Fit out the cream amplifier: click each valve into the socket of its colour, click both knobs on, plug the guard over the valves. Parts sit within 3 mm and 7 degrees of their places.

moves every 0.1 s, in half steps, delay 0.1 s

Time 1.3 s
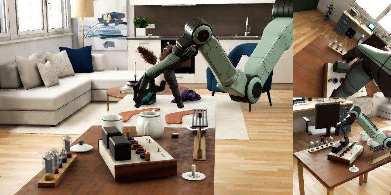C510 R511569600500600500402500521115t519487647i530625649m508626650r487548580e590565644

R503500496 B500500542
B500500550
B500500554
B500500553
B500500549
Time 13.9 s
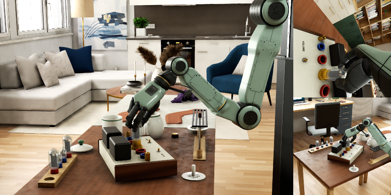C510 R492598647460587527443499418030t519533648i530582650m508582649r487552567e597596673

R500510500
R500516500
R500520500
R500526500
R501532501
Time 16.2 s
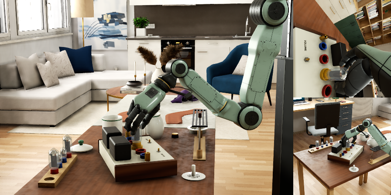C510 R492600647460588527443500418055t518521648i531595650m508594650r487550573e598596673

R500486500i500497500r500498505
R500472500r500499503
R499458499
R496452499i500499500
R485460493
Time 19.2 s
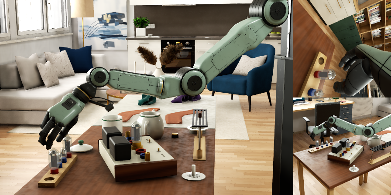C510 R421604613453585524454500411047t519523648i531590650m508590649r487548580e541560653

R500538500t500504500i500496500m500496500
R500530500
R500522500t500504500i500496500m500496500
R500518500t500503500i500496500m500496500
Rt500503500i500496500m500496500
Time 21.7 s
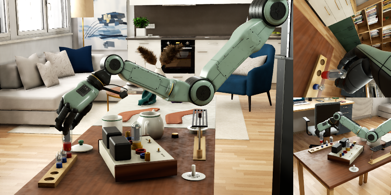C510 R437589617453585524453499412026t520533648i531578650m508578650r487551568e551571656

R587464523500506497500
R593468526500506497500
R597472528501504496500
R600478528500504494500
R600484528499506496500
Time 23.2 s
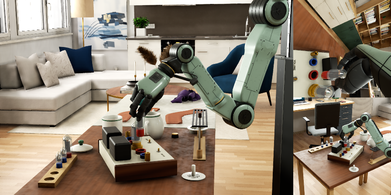C510 R495586632458587526446499416026t520533648i531578650m508578649r487552568e590594667

hold
hold
hold
R500522500
R500542500500500497500
R500540500
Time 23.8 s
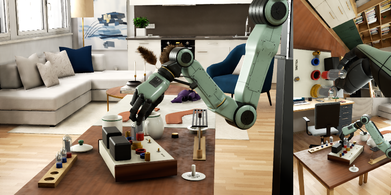C510 R495591632459587526446500416026t520533648i531578650m508578649r487552568e593595668

R500528500
R500526500
R500524500
Rt506543482r499500499
R503504500
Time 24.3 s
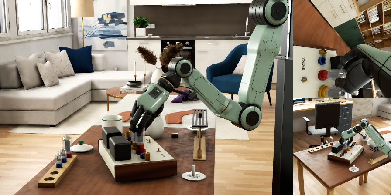C510 R495599632460588526446500416026t520533648i531578650m508578649r487552568e597596669

hold
R500500500
hold
R500504500
R500508500
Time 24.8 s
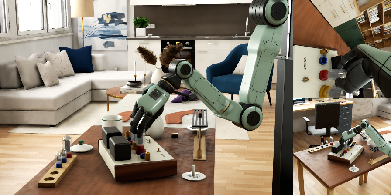C510 R495600632459588526446500416026t520533648i531578650m508577649r486552567e597596670

R500512500
R500520500
R500528500
R500532500501500499500
R500532503
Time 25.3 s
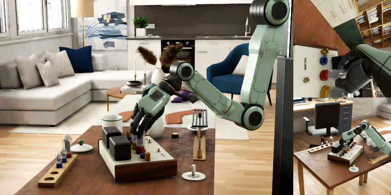C510 R495600632458587526446499416026t518533648i531577650m508578649r486552567e599596670

hold
R499532501
hold
R499530501
R499520501
R499510501t505533488i498484495m499484494
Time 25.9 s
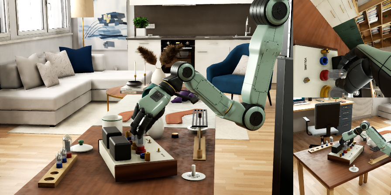C510 R495600632458587526446499416026t518533648i531577650m508577649r486552567e599597670

R499504501t501512497i499494498m500494498
R499500501t499500500i499500500m500501500
Rt499500500i500501500
Rt499500500m500501500
Ri500501500m500501500
R499500501t499498500i500502500m500503500
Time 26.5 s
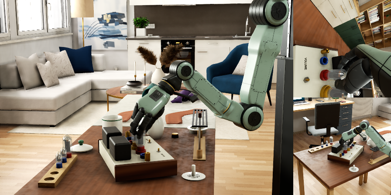C510 R495600632459587526446500416031t518530649i531580650m508580650r486552567e598596670

Rt500494500i500507500m500507500r500499504
Rt501491500i500511500m500510500r501497507
Rt501494500i500508500m500507500r501497508
Rt501498500i500503500m500503500r500498507
R500498500i500499500r500500505
R500488500r500500504
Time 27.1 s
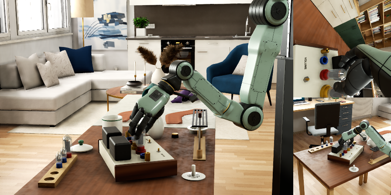C510 R495600633459587527446500416048t519523649i531590650m508589650r486548577e598596670

R500474500
R500460500
R497452500t500502500i500498500m500499500
R484454498t500505500i500495500m500495500
R469462497t500505500
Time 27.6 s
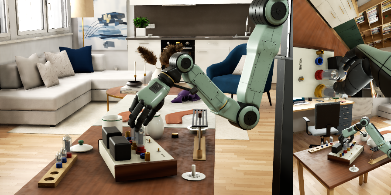C510 R495590633459587526446500416046t519524649i531588650m508589650r487548580e590594667

R445470495t500501500i500499500m501500500
R424476494501500501500t501511498i499495499m500496499r500500498
R410484493t500501500i500499500m500499500r500500501
R404490493500498503500t500506499i500496499m500496499r500500499
R401498493t499496501i500502501m500500501r500500501
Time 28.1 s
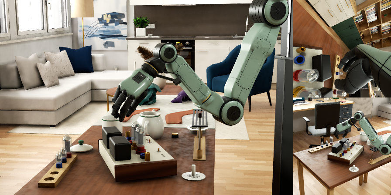C510 R475584631459587527446501416032t520531648i531582650m508584649r487548579e571587663

R401504493500498503500
R402510492501498504500
R402514492
R402520492500498506500
R405528492
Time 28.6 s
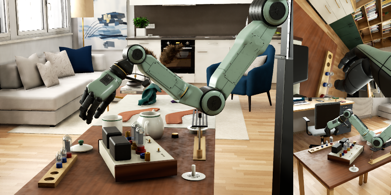C510 R447586629457586528447501415036t519529649i530584650m508584650r487548580e555575660

R412536493
R421540494500498503500
R436542495
R455540497499498504500
R473534498
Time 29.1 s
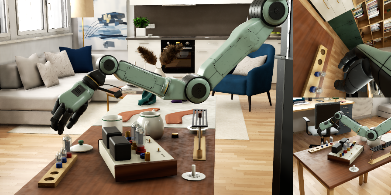C510 R426596628456586528448501415036t519529649i530584650m508584650r487548580e544565659

R484524498
R493514499
hold
hold
hold
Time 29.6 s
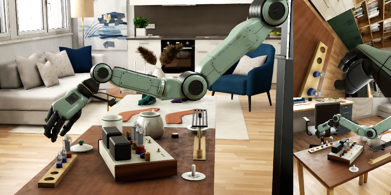C510 R423600627455585527448500414036t519529649i530584650m508584650r487548580e543564660

R501510499501500501500
R504524499503500500500
R504540499
R501548499
R501554499
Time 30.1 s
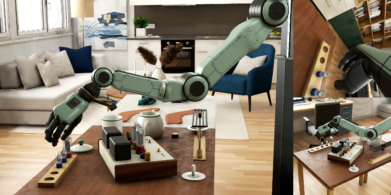C510 R423607627455585528448501414036t519529649i530584650m508584650r487548580e544566659

R500554500t500503500i500496500m500498500
R500546500t500506500i500493500m500494500
R500532500i500493500
R500524500t500505500i500493500m500494500
R501520499t500505500i500493500m500494500
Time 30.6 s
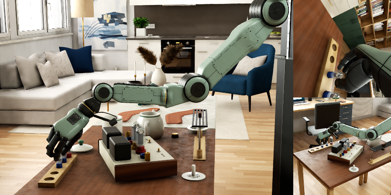C510 R423619627455585528448501414025t519534649i530577651m508578650r487548580e544566659

R500510500i500493500m500494500
Rt500500499m500494500
Rt501504499i500496499m500498499
Rt502513497i499494498m500496498r500500498
Rt502521494i499492496m500494496r500500496
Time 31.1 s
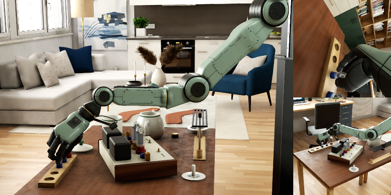C510 R423621627455585528448500414018t519535649i531571651m508572650r487548580e544566659

Rt502522493i498490496m499492496
Ri498489496m499491496r500500496
Rt502520494r500500497
Rr500500497
Rr500501497
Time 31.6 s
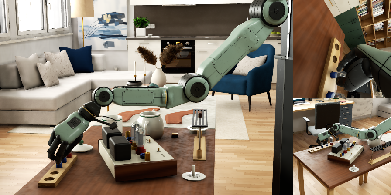C510 R423621627455585528448501414015t519538648i531571650m508573650r487548574e545566659

R500498500
R500490500r500501497
R500480500
R503468500r500501497
R506456500500502500500
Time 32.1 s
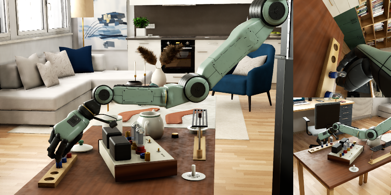C510 R423618627455585528448501414015t519538648i531571650m508573650r487550570e545566660

R514444497
R527434496500504500500r500502499
R544430496499506499500
R559432495500506497500
R571442492500506497500
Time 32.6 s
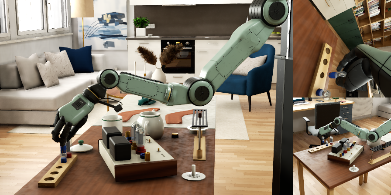C510 R431601626456585528446500416015t519538648i531571650m508573650r487552567e551572659

R581450491500506497500
R589460491500508497500
R593468490500508497500
R595474491500508497500
R595480491500508497500
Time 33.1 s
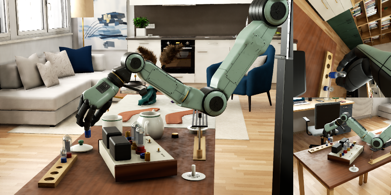C510 R455589624458586530441500420015t519538648i531571650m508573650r487552567e565582658

R596486490500508497500
R598490488500508497500
R596494490500508497500
R595498491500508497500
R586504491
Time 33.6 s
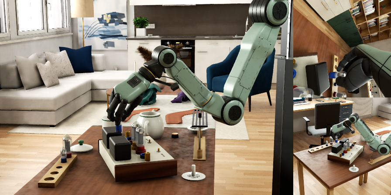C510 R482585621461586532435499424015t519538648i531571650m508573650r487552567e581590658

R574510492501504496500
R554516495
R535524496500502497500
R520534497
R507542499
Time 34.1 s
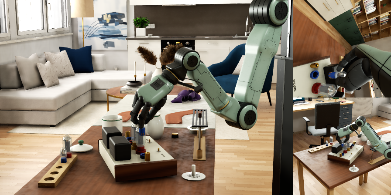C510 R498590620463587533433500426015t519538648i531571650m508573650r487552567e592594661

R500540500
R500530500
R500516500
hold
hold
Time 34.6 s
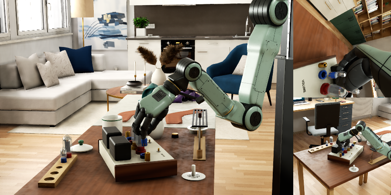C510 R499597620464587534433501426015t519538648i531571650m508573650r487552567e595595663

R499512499501500499500
R500526497501500496500
R500530497
R500528500
R500526500
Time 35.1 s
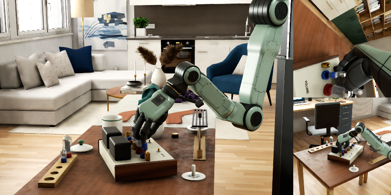C510 R498603619466587534433503426015t519538648i531571650m508573650r487552567e597596664

R500524500
R500514500
hold
hold
R501510501t505528490i497484494m500487494
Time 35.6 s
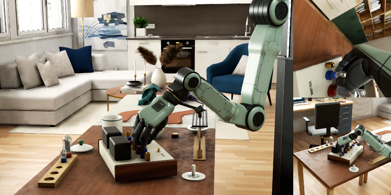C510 R498606619465587534433502426015t518538648i531571650m508573650r487552567e598596665

R501514501t505530489i497483494m499486494
R500520500
R501524501
R503530503t507530489m500485494
R501534504t506530489i497485494
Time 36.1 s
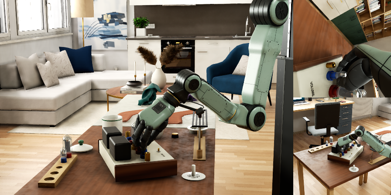C510 R499609619465587534433501426013t516538648i531569650m507572649r487552567e600596666

R500526503
hold
hold
R497518503
R497510503t505523492i498489496m499489495
R497504503t501508498i499496499m500496499
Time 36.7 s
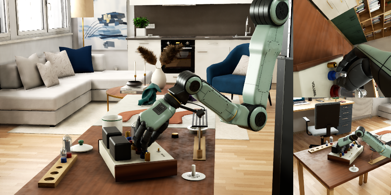C510 R499608619465587534433501426014t517538648i531569650m508572649r487552567e600596666

R497502503t499500500i499500500m500501500
Rt499500500i500501500
R500502503t499500500m500501500
Rt500500499i500501500m500501500
Rt500498500i500503500m500503500
Rt501494500i500509500m500507500r500498503
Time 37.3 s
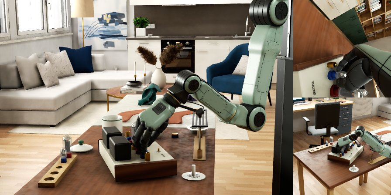C510 R499608619465587534433502426019t516535648i531572650m508574650r487552567e599596666

Rt502491500i500513499m500509500r500497507
Rt503495500i499510499m500506500r500497508
Rt502499500i499504500r500498508
R500498500
R500490500r500500503e500490500
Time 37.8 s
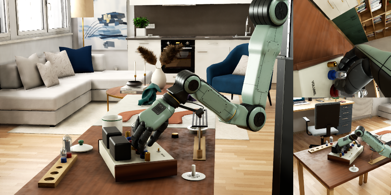C510 R499609619466587534433502426036t519529648i530584650m508583650r487548577e599596666

R500476500i500499500r500500502e500476500
R500462500e499464499
R500452500e497460497
R500450500e496458496
R500458500e499460499
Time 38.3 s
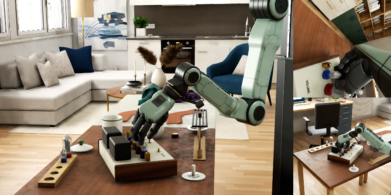C510 R499599619465587534433502426035t519529648i530583650m508583650r487548580e599587665

R500462500e500460500
R500464500e501460501
R500462500e500460500
R500464500e501462501
R500472500e506462503
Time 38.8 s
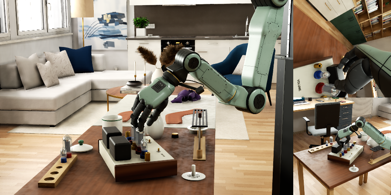C510 R499588619466587534433502426035t519529648i530583650m508583650r487548580e599576665

Re506478503
hold
hold
hold
hold
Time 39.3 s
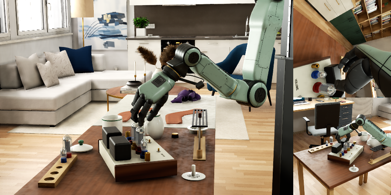C510 R499585619466587534433502426035t519529648i530583650m508583650r487548580e599573666

R487498504t501499500i500501500m500501500
R472500508
R452502514501498501500
R438502519
R421504525500496503500
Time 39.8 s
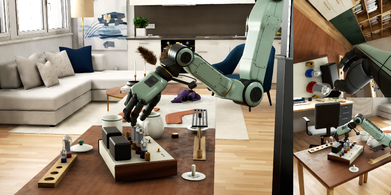C510 R489586622465587534433503425037t520528648i530584650m508584650r487548580e593572664

R409508527500494503500
R404510530500494503500
R401510530500494503500
R399514532500494503500
R401516530500494506500
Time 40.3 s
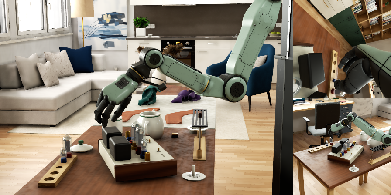C510 R462589630462586533438502422037t520528648i530584650m508584650r487548580e576565663

R402518529500494506500
R402520529501494504500
R405524529500494503500
R412526527499494504500
R425526523
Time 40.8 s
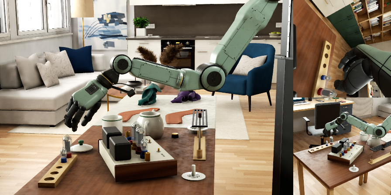C510 R435595639458585531442501419037t520528648i530584650m508584650r487548580e556554665

R440524516500496503500
R459520512
R474514505
R489508503
hold
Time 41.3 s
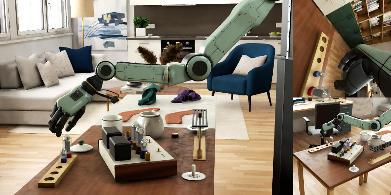C510 R424600642457585531443501418037t520528648i530584650m508584650r487548580e547547666

R501500499
hold
hold
hold
R501510499
R503524497500502500500
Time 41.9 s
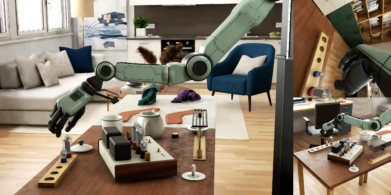C510 R424601642456585530443500418037t520528648i530584650m508584650r487548580e548547666

R503540497
R501550499
R501554499
R500554500t500501500i500499500m500498500
R500544500t500505500i500495500m500495500
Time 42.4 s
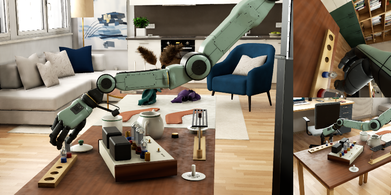C510 R424615641457585531442500418036t520528648i530584650m508584650r487548580e546546665

R501532501
R501524499i500495500m500495500
R501518499t500504500i500495500m500495500
R500510500i500495500m500495500
Rt500504500i500495500m500495500
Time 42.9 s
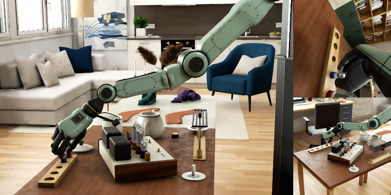C510 R425621641457585531442500418022t520535649i530576650m508575650r487548580e544543665

Rt499504500i500495500m500495500
Rt499499500i500495500m501500500
Ri500497500
Rt501508498i500498499m500496498r500500499
Rt502517496i499496498m499492497r500500496
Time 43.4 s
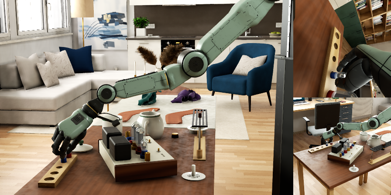C510 R425621641457585531442500418019t519535649i531571650m509574650r487548580e544543665

Rt501513497i499497498m499494498
Rt501512497i499495498m500494498r500500496
Rt501513496i499494498m500493497r500500497
R500498500m500492497r500500497
R500490500t501514496r500501497
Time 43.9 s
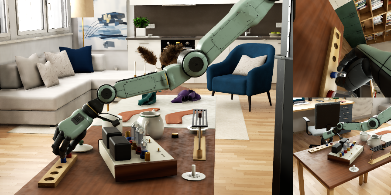C510 R425621641457585531442500418016t520538648i531572650m508573650r487548574e544543665

R500478500i499493498r500501497
R500462500r500501497
R503450500499500499500t501515496r500501497
R510438504499498499500m499491497
R515426510t501517495i499492498m499490496r500501498
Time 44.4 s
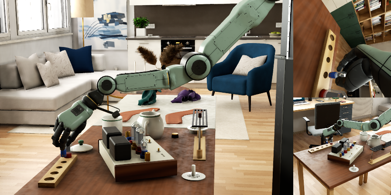C510 R426609642457585530443500418016t520538648i531571650m508573650r487550569e548548666

R527424516499498499500t502518494i498492497r500502499
R535426522499498499500r500502499
R545432526499496499500
R556438532500496497500
R568448537500496497500
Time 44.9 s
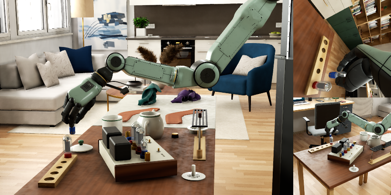C510 R437590648456586527446499416015t520538648i530571649m508573650r487552568e558556670

R579460543500496497500
R586472548500496497500
R589484550500496497500
R590498549499496496500
R589512548
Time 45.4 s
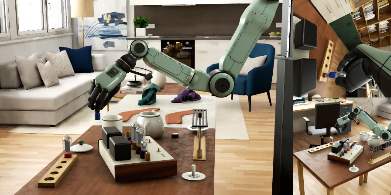C510 R461583660456586525450499414015t520538648i530571649m508573650r487552568e575566676

R586524548500498497500
R580536545500496497500
R570544537
R553546529500498497500
R537544520
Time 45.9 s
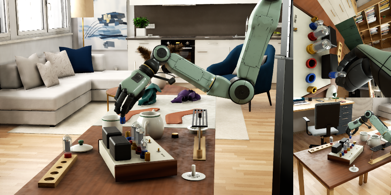C510 R481592671456587523452499412015t520538648i530571649m508573650r487552568e596573679

R521534513t501518495
R511522506
R506510503
R501502501501500499500
hold
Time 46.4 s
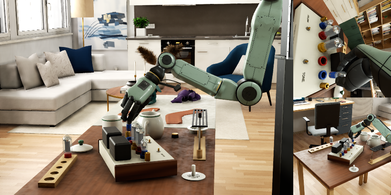C510 R484597673457587523452500412015t520538648i530571649m508573650r487552568e600574679

hold
R500514497504500501500
R501528493508500503500
R503532494507500501500
R501530499
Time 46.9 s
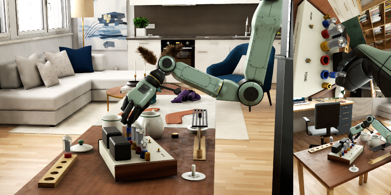C510 R485602672457586527452503412015t520538648i530571649m508573650r487552568e602574678

R501526501
R501524501
R500514500
hold
hold
